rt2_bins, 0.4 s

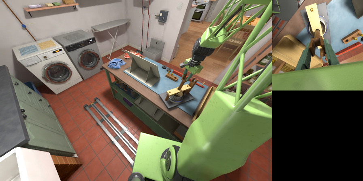R 601 -28 284, 0 1 -100, 81 58 1, 35. Base. Camera 14 213 766, 61 15 -78, 24 -97 0

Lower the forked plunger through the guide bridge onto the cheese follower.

0 128 129 110 127 128 128 191 128 128 128
